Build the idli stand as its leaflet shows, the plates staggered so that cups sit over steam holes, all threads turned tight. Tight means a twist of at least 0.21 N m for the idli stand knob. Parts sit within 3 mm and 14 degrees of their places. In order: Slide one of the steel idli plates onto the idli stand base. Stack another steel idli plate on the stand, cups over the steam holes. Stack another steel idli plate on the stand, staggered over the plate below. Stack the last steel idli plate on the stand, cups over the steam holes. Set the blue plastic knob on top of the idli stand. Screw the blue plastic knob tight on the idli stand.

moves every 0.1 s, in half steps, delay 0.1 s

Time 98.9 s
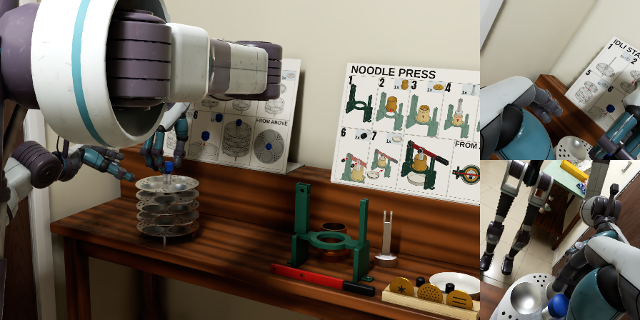C514 R457610673500600500434500425038t521529653i534587654m509588654e508543594 L429610663584538538538508408109t521507653i534378655m509377654e321636539

Ri500491500m500495500
R500502500500502500500t500503500i500497500m500495500
R500504500500506500500t500503500i500497500m500496500
R501506502500512500500m501500500
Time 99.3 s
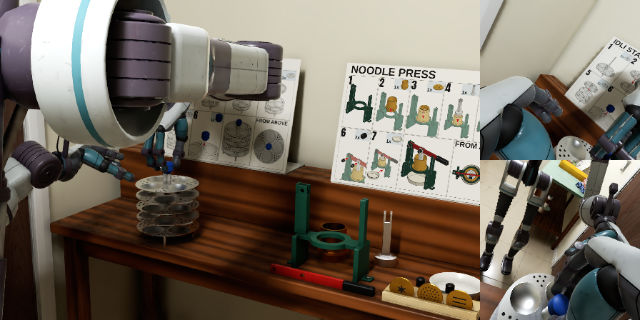C514 R457610673500600500433500426028t522533653i534580654m509582654e508543594 L429610663584538538538508408109t521507653i534378655m509377654e321636539

R503504501500530500500t500499501i500501501m500499500
R502504499500550500500t500507498i499498499m500495498
R502504499500574500500t501518495i499493498m499490497e589508457
R502502499501592502500t503526491i498488496m499487494
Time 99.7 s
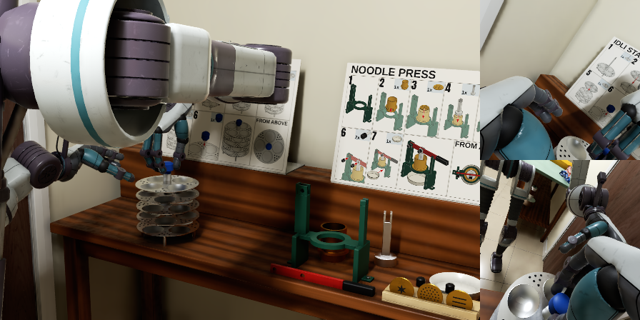C514 R457611673501600500419501441026t521534653i534580654m509581654e514545591 L429610663584538538538508408109t521507653i534378655m509377654e321636539

R502500499501602502500t502523493m499488495e613498432
R501500497501604502500t502523493m499487495
R499500498502596503500i499488497e587466439 L500500500
R499500498502586503500i499489497
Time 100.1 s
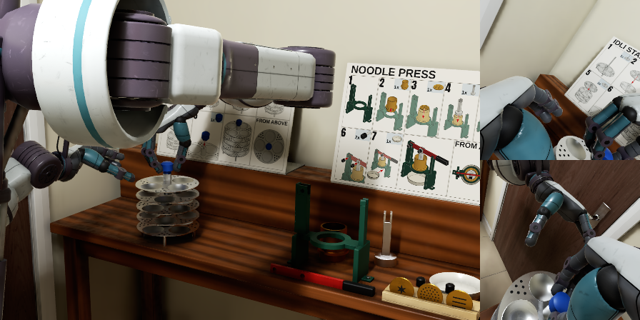C514 R457611673502600499400502504022t522537652i533579654m508579654e534544580 L429610663584538538538508408109t521507653i534378655m509377654e321637539

R499500498502576503500t502521493i499490497m500489496e549446465
R499502498502566503500t501519494i498491497
R499500498501560502500t501518495i499492498m500490497
R499502498501556502500t501517495
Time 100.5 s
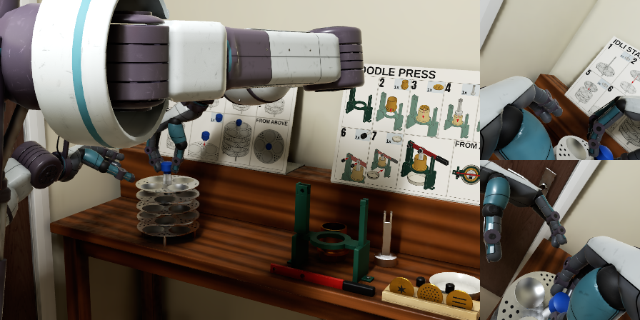C514 R457611673500600499417501556022t522537652i534578654m508579654e545534572 L429610663584538538538508408109t521507653i534378655m509377654e321637539

R497502499500556500500m500490497e506462494
R498502497500556500500t501516496i499493498m500491497e504486495
R496502498501558497500t501515496
R499504498501560497500t501514496i499494498m500492497
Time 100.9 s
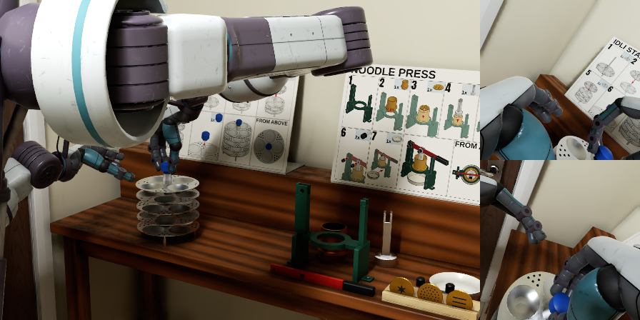C514 R457611673500600499445501584022t521536652i534578654m509579654e546527571 L429610663584538538538508408109t521507653i534378655m509377654e321637539

R497502499502568499500t502513497i499495499
R497502499500576500500
R497504499499584498500t501512497e465514531
R497504502498594497500
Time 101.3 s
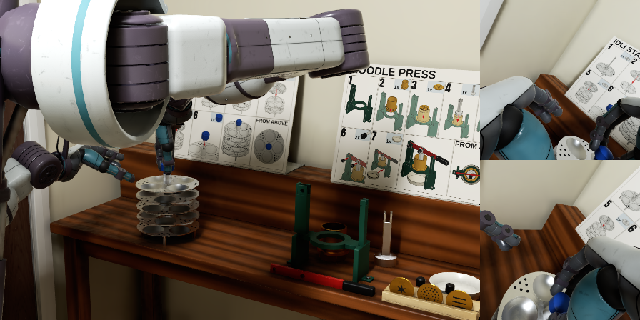C514 R457611673499600500489500599023t521536653i534579654m509579654e544528573 L429610663584538538538508408109t521507653i534378655m509377654e321637539

R496504500500600496500t501511497m499493497e431512555
R497504502500604496500i499496498
R497504502500598496500m500493498e415516557
R497504502498582497500t502513497i499496499
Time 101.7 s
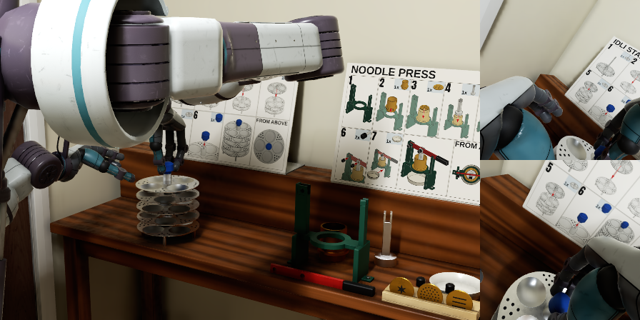C514 R457611674498600500554501584023t521536653i534578654m509579654e533531582 L429610663584538538538508408109t521507653i534378655m509377654e321637539

R496502500498554497500t501507499i500497500m500496499
Rt500501500i500499500m499499500
R497502499500496496500t500499500i500501500m499500500
R498500501501468497500e521484489
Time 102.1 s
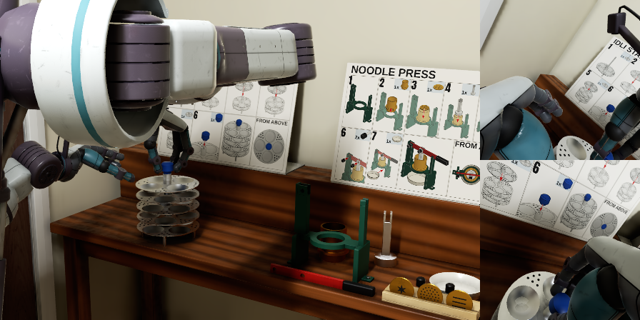C514 R457611674499600500583501555024t521535653i534579654m509580654e523534588 L429610663584538538538508408109t521507653i534378655m509377654e321637539

R500498500500440500500t500499500i500501500m500501500
R501496497500416500500t500499500i500501500e570476457
R502496496501400502500t500495500i500504500m501505499
R501494497501394502500t500494500i500506500m501507499e579482441
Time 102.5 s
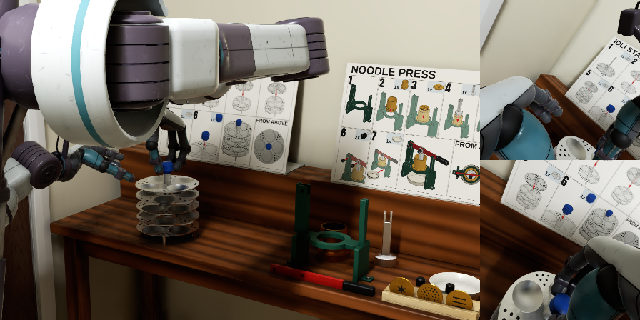C514 R456611674501600499558500582027t521533653i534580654m508581655e531531583 L429610663584538538538508408109t521507653i534378655m509377654e321637539

R503496498499400503500t501496500
R502496499500410504500m500502500e547472459
R502498499500420504500i500502500m500500501
R502498499500428504500e521476480
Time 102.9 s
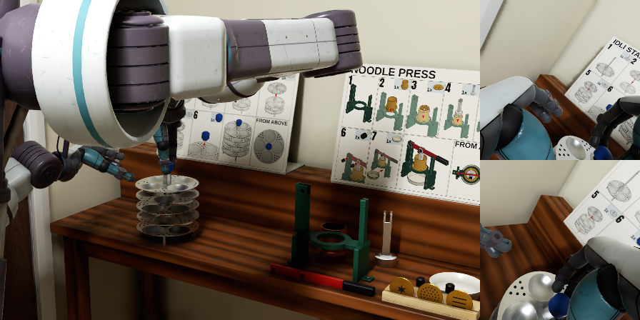C514 R457610673501600499492501600038t521528653i534586654m509588654e543527574 L429610663584538538538508408109t521507653i534378655m509377654e321637539

R503502501500436504500
R504498502500442504500
R502498503499444503500
R501500502501442502500
